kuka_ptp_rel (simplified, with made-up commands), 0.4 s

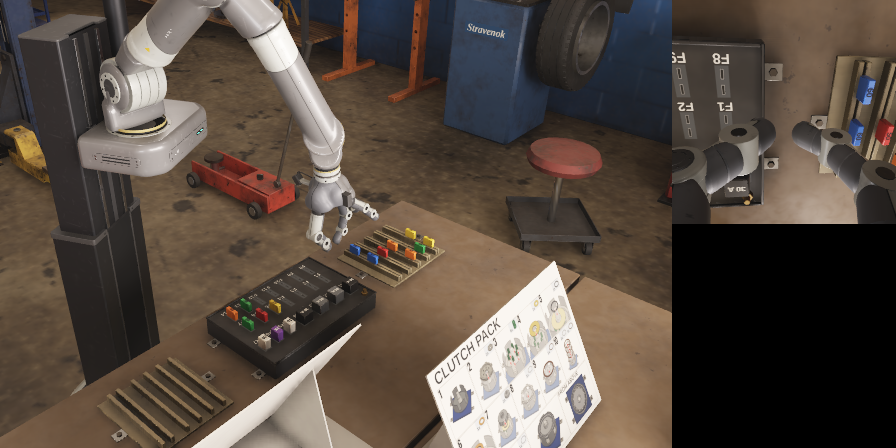R joints 25 40 25 120 -35 26 -48, 527 6 116, 5 9 -99, 45 89 11, 12, tips 0 -19 176, 30 123 158, 0 17 178, -30 124 157. Torso joints 909. Base. Camera 878 -1318 983, -21 83 -52, 97 26 2

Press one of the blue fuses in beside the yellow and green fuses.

PTP_REL {A1 -12.13, A2 3.99, A3 -2.27, A4 -6.22, A5 0.12, A6 1.01, A7 8.24}
GRIP(12.7)
SET_index({index_x 0.0, index_y 0.9, index_z -1.1})
